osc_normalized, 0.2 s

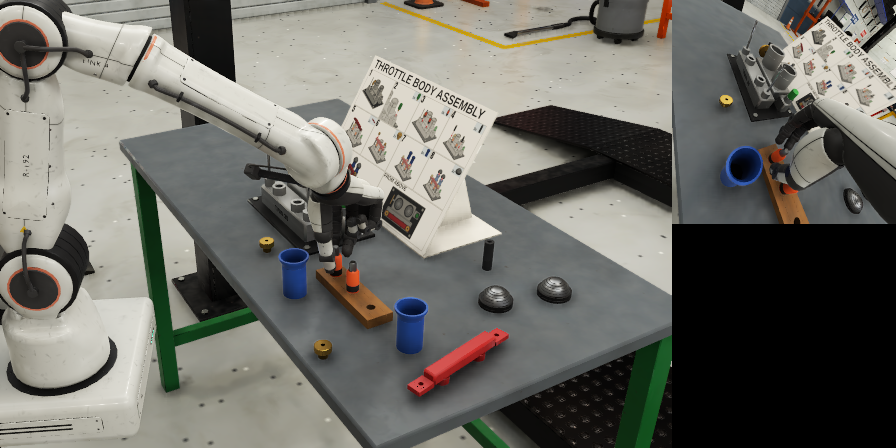R 517 138 62, 1 3 -100, 42 91 3, 36, tips 21 38 177, 34 95 178, 9 95 178, -14 57 94, -31 56 84. Base. Camera 401 -1045 764, 9 87 -48, 99 -10 0

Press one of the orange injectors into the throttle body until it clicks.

[0.002, 0.004, -0.032, 0.000, 0.000, 0.000, 0.47, 0.000, 0.000, 0.000, 0.000, 0.000, 0.000, 0.000, 0.000, 0.000, 0.000, 0.000, 0.000, 0.000, 0.000, 0.000, 0.000, 0.000, 0.000]
